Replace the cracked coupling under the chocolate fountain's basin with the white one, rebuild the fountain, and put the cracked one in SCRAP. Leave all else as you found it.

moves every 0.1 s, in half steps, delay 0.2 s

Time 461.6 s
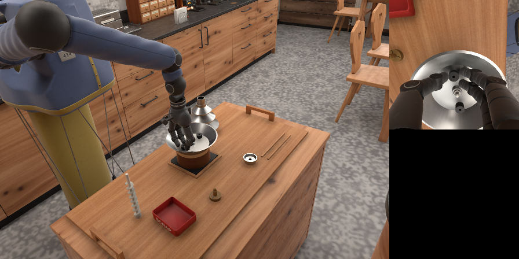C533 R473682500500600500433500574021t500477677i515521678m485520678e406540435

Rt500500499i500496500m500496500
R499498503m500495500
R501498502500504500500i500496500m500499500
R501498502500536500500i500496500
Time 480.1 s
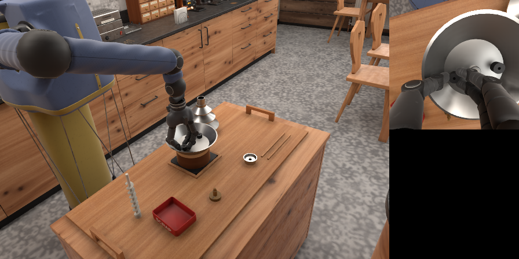C533 R473684500500600500583500555013t500479676i515513677m485515678e404554429

R499496503t500507498i500499500m500492497
R499494503t500502499m500497499
Rt500499500i500501500m500501500
Rt500498500i500502500m500502500
Rt500497500i500503500m500503500
Rt500496500i500503500m500503500
Ri500503500
R501496502t500496500
R499480503
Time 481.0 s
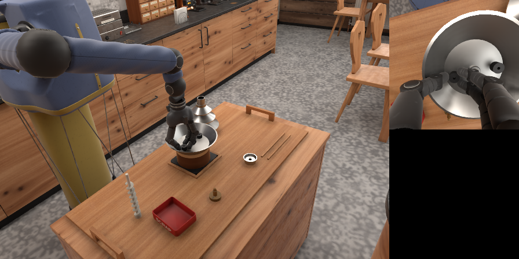C533 R473683500500600500583500555018t500477676i515516677m485519679e404554429

R499456503t500495501i500503500m500502500e492472501
R499434503t500495500i500509500m500509499
R496422501t500498500m500508499
R484424482i500507501
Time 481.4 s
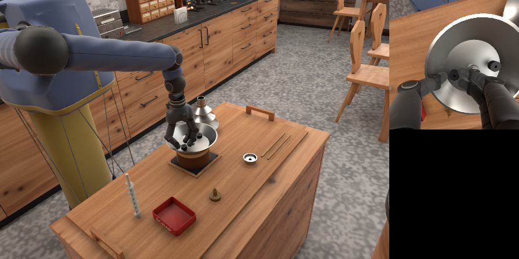C533 R473679500500600500584500555024t500473676i515518677m485520679e403550429

R472432459i500504501e446458472
R458444438e432436474
R451454428e423438471
R449462422e417466460
